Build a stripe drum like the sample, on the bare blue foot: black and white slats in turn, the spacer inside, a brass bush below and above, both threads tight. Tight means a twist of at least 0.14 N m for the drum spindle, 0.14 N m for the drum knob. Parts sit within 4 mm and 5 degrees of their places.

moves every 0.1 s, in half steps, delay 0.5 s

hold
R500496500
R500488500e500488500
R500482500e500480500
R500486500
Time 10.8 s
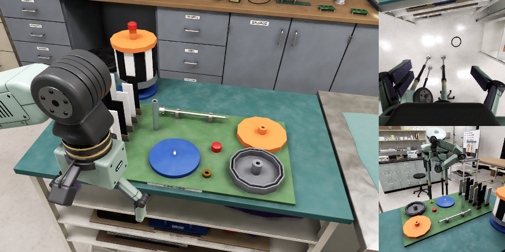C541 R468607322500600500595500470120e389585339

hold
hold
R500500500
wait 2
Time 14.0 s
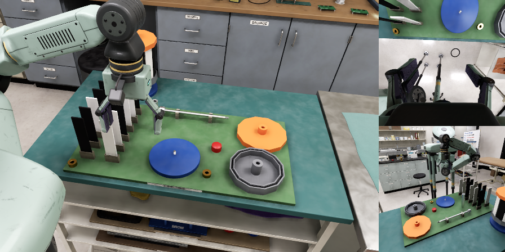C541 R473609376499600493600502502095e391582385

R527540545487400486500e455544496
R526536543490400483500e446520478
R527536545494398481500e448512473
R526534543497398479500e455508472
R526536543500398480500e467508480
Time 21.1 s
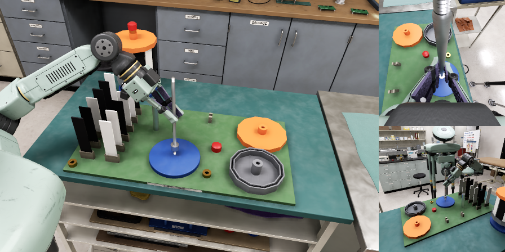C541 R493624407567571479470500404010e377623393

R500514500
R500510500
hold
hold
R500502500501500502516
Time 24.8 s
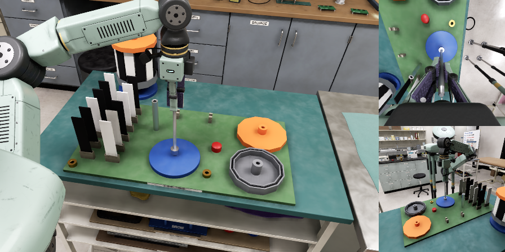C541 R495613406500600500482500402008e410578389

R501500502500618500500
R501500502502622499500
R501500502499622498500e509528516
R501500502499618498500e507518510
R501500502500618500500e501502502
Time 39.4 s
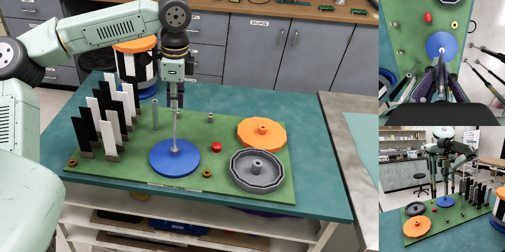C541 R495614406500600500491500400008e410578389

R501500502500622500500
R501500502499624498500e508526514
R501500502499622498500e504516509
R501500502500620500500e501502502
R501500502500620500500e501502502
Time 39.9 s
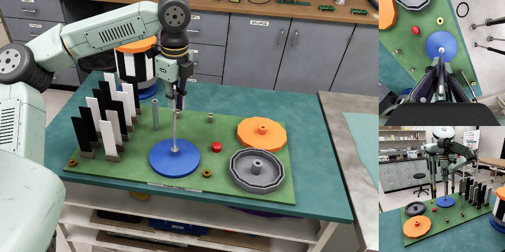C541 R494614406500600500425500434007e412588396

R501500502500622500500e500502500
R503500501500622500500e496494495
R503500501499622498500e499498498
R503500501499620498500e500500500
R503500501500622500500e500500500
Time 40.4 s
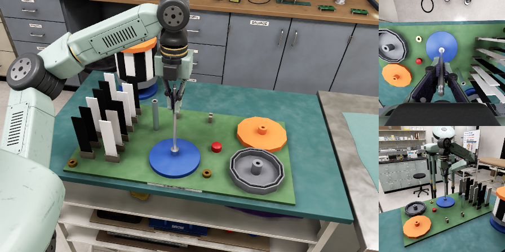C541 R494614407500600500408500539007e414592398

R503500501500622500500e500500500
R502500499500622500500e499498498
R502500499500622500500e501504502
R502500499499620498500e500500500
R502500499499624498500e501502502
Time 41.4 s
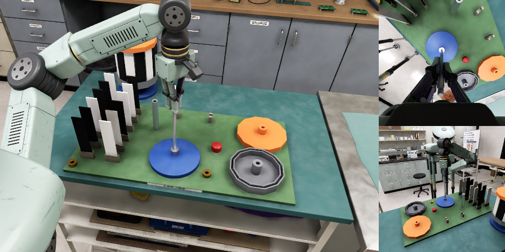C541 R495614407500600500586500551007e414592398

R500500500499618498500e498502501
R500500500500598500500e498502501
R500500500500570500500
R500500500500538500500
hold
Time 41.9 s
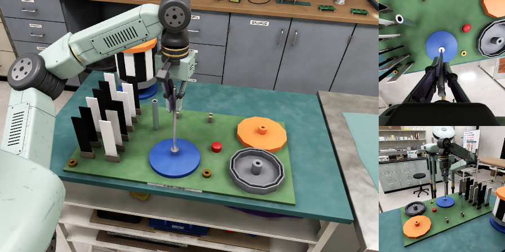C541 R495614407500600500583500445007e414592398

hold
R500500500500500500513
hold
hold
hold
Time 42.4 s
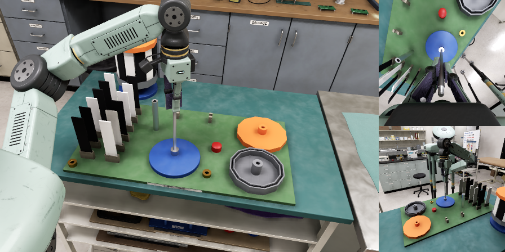C541 R495614406500600500532500405007e415594399

R500500500500494500500
R501500502500464500500
R501500502500430500500
R500500500502404499500e484464479
R502500499500388500500
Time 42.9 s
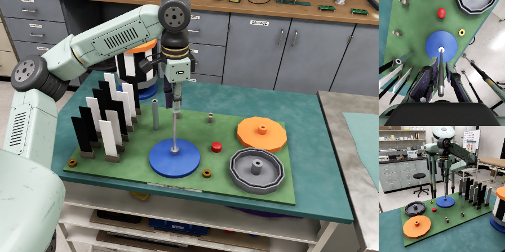C541 R495614406500600500532500405020e415594399

R500500500500382500500
R501500502500378500500e491474484
R501500502500378500500e496490495
R501500502500378500500e497496497
R498500501500378500500e497500499
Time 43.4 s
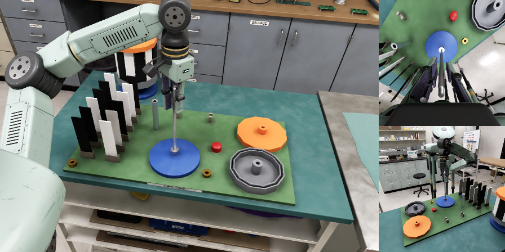C541 R495614407500600500577500436020e412587395

R498498501500378500500e497500499
R500498500500376500500e497498499
R500500500500378500500e501504502
R498500501500380500500e499498498
R498500501500376500500e499498498
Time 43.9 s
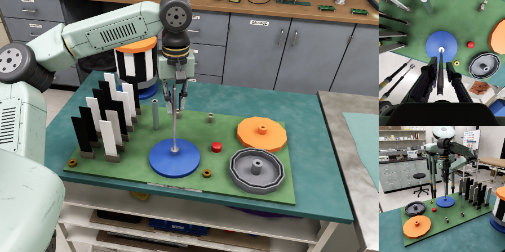C541 R495614407500600500592500539020e411583393

R498500501501378502500e501502502
R500500500501380502500e501502502
R500500500500378500500e499498498
R499500498500378500500e498504501
R499500498500376500500e499506503
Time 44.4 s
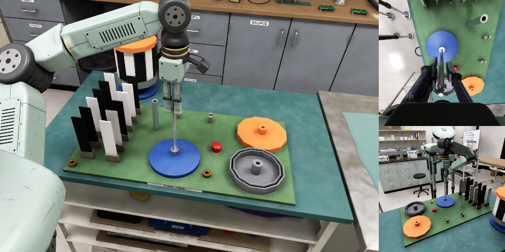C541 R495614407500600499505501600020e411583393

R500500500500380500500e500498500
R499500498500378500500e500498500
R499500498500378500500e499496498
R502502499500380500500e501496497
R502500499500378500500e503502503
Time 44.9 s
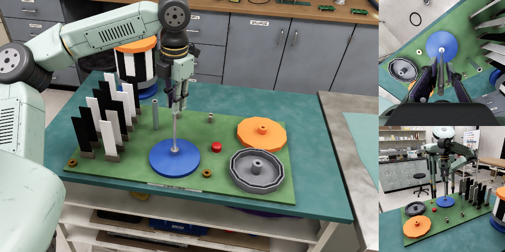C541 R494614407500600500413500548020e411584393

R501500497500378500500e500492496
R500500500498384501500
R500500500498402501500
R500498500500430500480e499482487
R500500500500460500500
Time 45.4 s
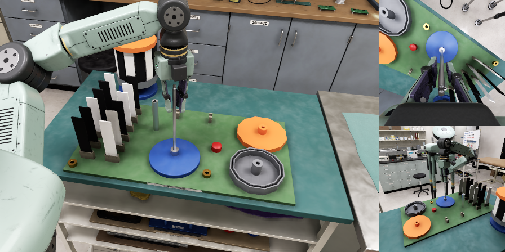C541 R495614407500600500418500443020e410583393

hold
hold
hold
hold
R500500500500506500500
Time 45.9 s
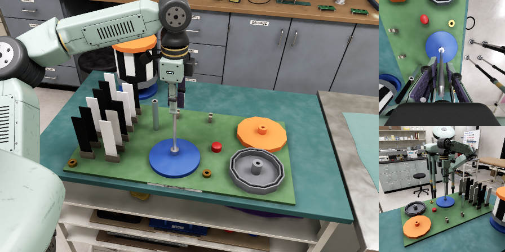C541 R495614406500600500489500401019e410578389

R500500500500534500500
R500500500500568500500
R500500500500598500500e508542529
R500500500500612500500
R501500502500620500500
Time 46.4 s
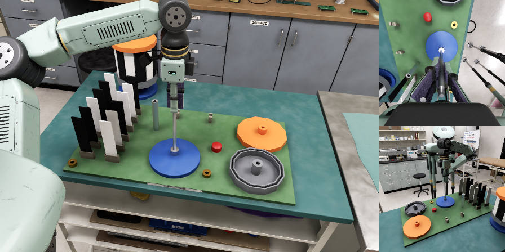C541 R495614406500600500491500400008e410578389

R501500502499622498500
R501500502499622498500e509528516
R501500502499622498500e504518509
R501500502502622499500e501504502
R501500502502624499500e500500500
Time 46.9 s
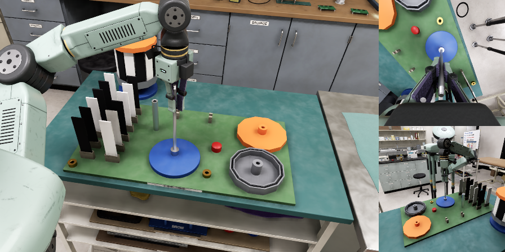C541 R494614406499600500425499434007e412588396

R501500502500622500500e500500500
R503500501500622500500e500498500
R503500501499622498500e500498500
R503500501499624498500e498494496
R503500501500620500500e501498497
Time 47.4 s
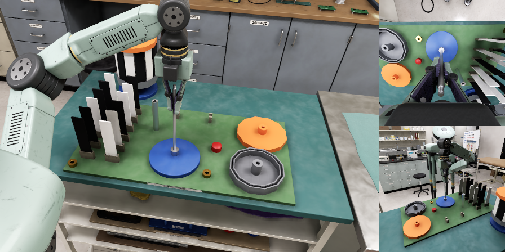C541 R494614407500600500408500538007e413592398

R503500501500622500500e503502501
R502500499500622500500e500498500
R502500499500622500500e501502502
R502500499500622500500e500500500
R502500499500622500500e500502500
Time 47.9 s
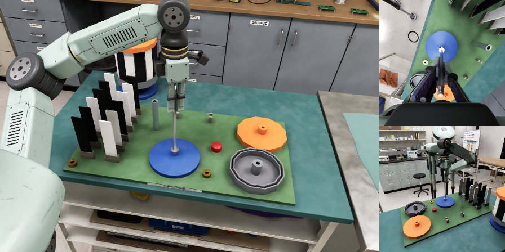C541 R495614407500600500494500600007e413591398

R502500499499624498500e500500500
R502500499500622500500e499498498
R500500500500622500500e501502502
R500500500500622500500e499498498
R500500500500620500500e503506503
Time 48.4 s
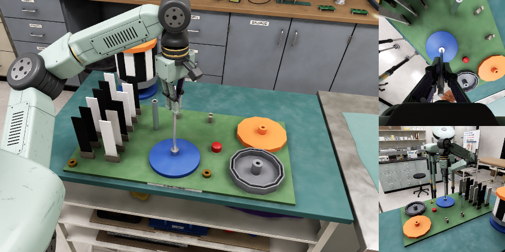C541 R495615407500600500587500550007e414592398

R500500500500616500500
R500500500500598500500e507520510
R500500500500574500500e502506504
R500500500500540500500
hold
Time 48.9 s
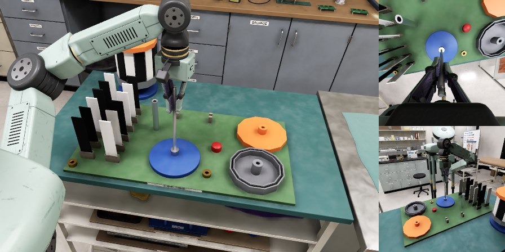C541 R495615407500600500583500445007e414592398

hold
R500500500500500500513
hold
hold
hold
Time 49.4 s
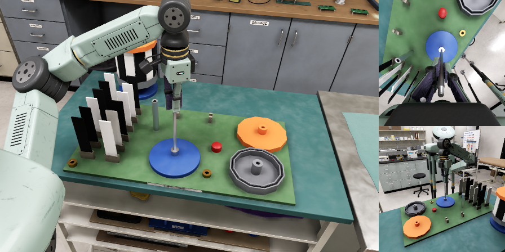C541 R495615406500600500532500405007e415595400

R500500500500494500500
R500500500500468500500
R501500502500436500500
R501498502500410500500
R503498501500396500500e483460477
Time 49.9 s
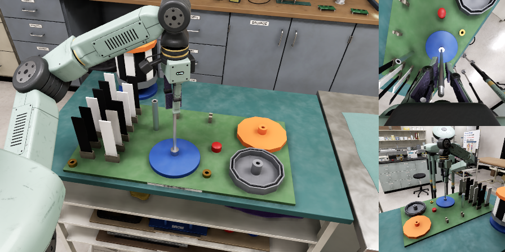C541 R495615406500600500532500405020e415595400

R500500500500390500500
R500500500500386500500
R500500500500388500500e493482488
R501500502500390500500e495492493
R499500503500390500500e497500499
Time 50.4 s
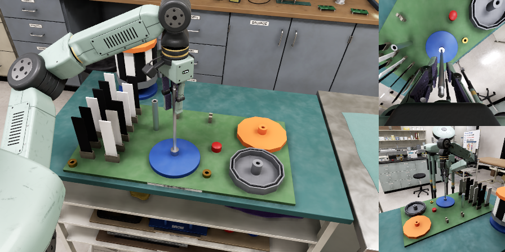C541 R495614407500600500574500433020e413589397

R498500501500388500500e498502501
R500500500502388499500e497498499
R500500500500392500500e500502500
R500498500500410500500e500500500
R500500500500436500480
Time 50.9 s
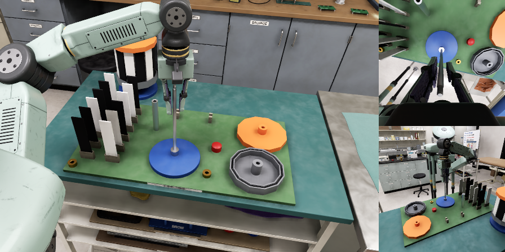C541 R495615407500600500596500529020e411583393

R500500500500464500500
hold
hold
hold
hold
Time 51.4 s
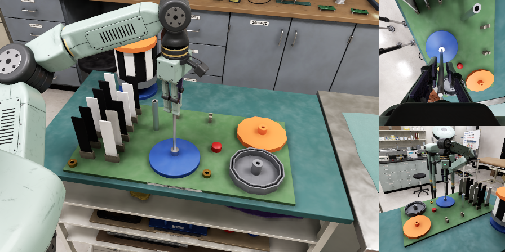C541 R495614407500600500536500593020e411583393

hold
hold
R501500502500506500500
R501500502500532500500
R501500502500562500500
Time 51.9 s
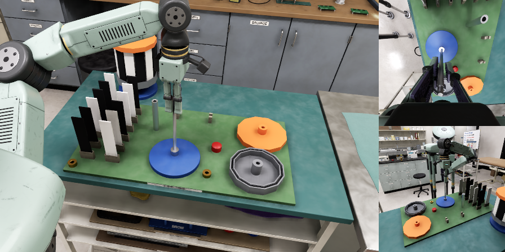C541 R495614407500600500526500597009e410582392

R501500502502590499500
R501500502502608499500
R501500502500612500500
R502500499500614500500e510522513
R502500499500614500500e504510505
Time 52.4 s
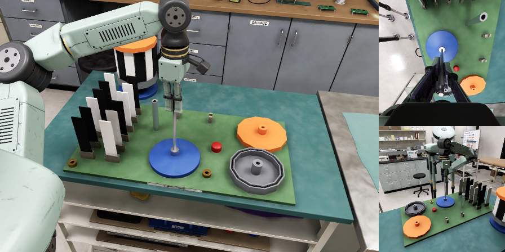C541 R495615407500600499540501592008e411585394

R502500499500614500500e498496496
R500500500500614500500e501504502
R500500500500612500500e498502501
R500500500500612500500e502508504
R500500500500610500500
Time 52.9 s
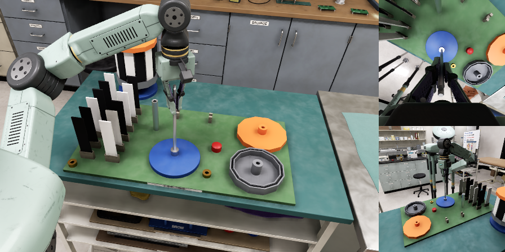C541 R495615407500600500598500519007e414592398

R500500500500592500500e506518508
R500500500500568500500e502506504
R500500500500538500500
hold
hold
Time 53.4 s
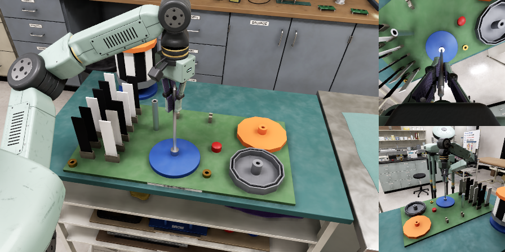C541 R495615406500600500568500426007e415594399

hold
R500500500500500500523
hold
hold
hold
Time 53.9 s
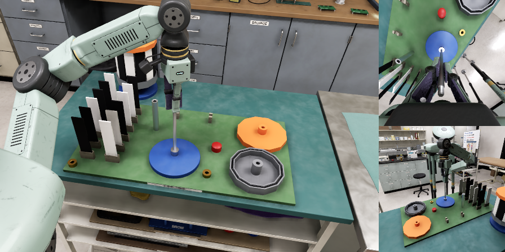C541 R495615406500600500532500405007e415595400

hold
hold
hold
hold
R511500504
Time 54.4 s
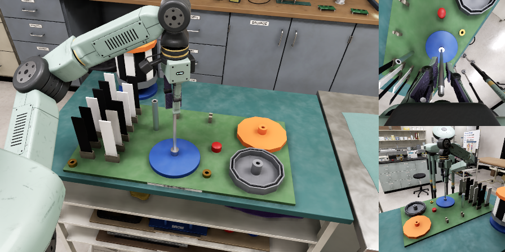C541 R495615406500600500532500405026e415595400

R525502507500498500500
R544508507501488497500
R563516505502474495500
R571532493505450491500
R570550480510426487510
R557564470517410484500
R544572465522406481500
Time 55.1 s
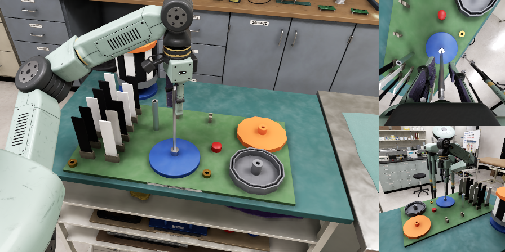C541 R498615407500600500533500406031e419595400

R526576464528406483500e504488494
R516580462529406487500e527494497
R512580462532406493500e553486492
R508574464531412497500e581504495
R505566467529422502500e589512493
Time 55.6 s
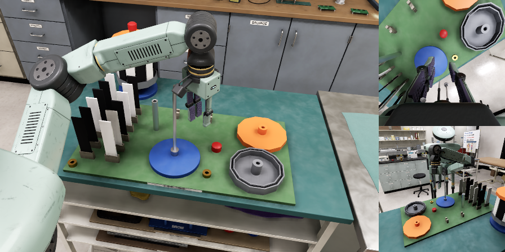C541 R515627403507599511580501440039e424593399

R504556474521436504500e583512490
R503534483515456504500e561506489
R501520488508474503500e538504492
R499510494504488500500
R499502498502496499500
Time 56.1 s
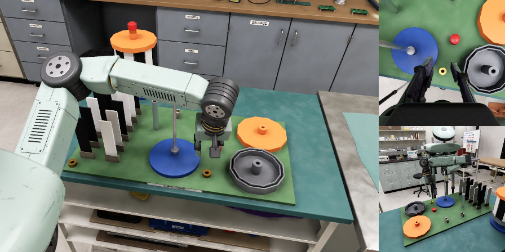C541 R519647394492591540598501518041e440592398

hold
hold
R501506502
R501514502
R502524499498500501500
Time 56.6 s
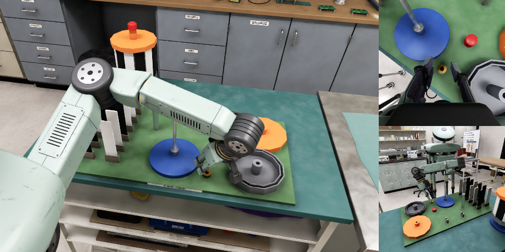C541 R519654390477587545589500546041e449593396

R502528499
R500524500
R500516500
R500508500
hold
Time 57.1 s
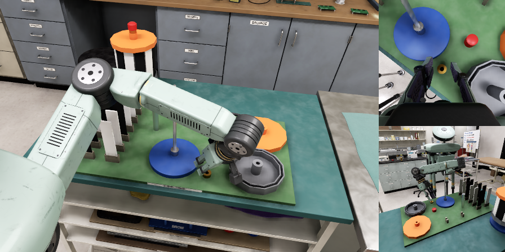C541 R519656391477587544589500546041e450594396

hold
R500500500500500500460
hold
hold
hold
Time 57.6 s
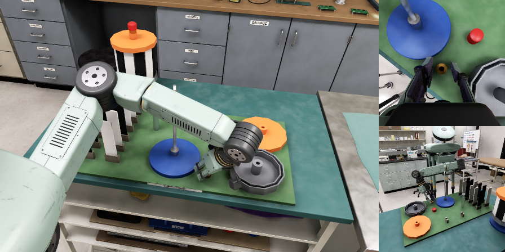C541 R519660391477587544589500546041e450596397

hold
hold
hold
hold
R498488501500502500500
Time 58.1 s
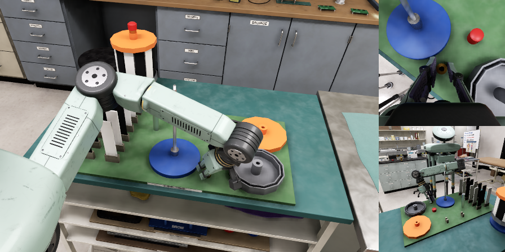C541 R519660391477587544589500546024e450596397

R496470502500506500500
R490440507503516501500
R483416510503526501500
R476398515503534503500
R473388518505538502500
R473386518505540502500
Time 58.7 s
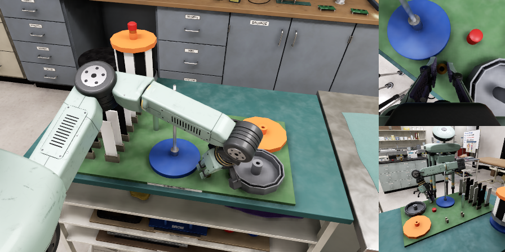C541 R519658391478587544589500545023e449595397

R471386517505542502500e428472490
R471388517507542501500e431484491
R473386518506542499500
R473388518506540499500
R471388519504540500500
